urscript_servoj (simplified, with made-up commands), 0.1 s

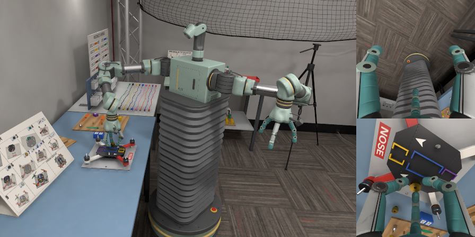R joints 89 38 -114 102 -119 78 -83, 479 -203 61, 1 0 -100, 60 -80 1, 35, tips 0 -26 147, 22 12 147, -22 13 147. L joints 93 110 -70 114 -138 143 -43, 204 579 304, 0 0 -100, 99 15 0, 142, tips 0 82 147, 71 -41 147, -71 -41 147. Torso joints 409. Base. Camera 1245 873 810, -71 -57 -41, -65 76 6
right: servoj([1.5479, 0.6679, -1.9911, 1.7867, -2.0826, 1.3579, -1.4399])
right: rq_move(193)
right: set_thumb([0.000, -0.026, 0.147])
right: set_index([0.022, 0.012, 0.147])
right: set_middle([-0.022, 0.013, 0.147])
left: servoj([1.6181, 1.9225, -1.2268, 1.9810, -2.4100, 2.4988, -0.7497])
left: rq_move(0)
left: set_thumb([0.000, 0.082, 0.147])
left: set_index([0.071, -0.041, 0.147])
left: set_middle([-0.071, -0.041, 0.147])
set_torso([0.409])
set_base([0.000, 0.000, 0.0000])

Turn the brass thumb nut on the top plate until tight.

right: servoj([1.6122, 0.6442, -2.0896, 1.7860, -2.0096, 1.2665, -2.1372])
right: rq_move(206)
right: set_thumb([0.000, -0.021, 0.147])
right: set_index([0.018, 0.011, 0.147])
right: set_middle([-0.018, 0.010, 0.147])
set_base([0.000, 0.000, -0.0001])
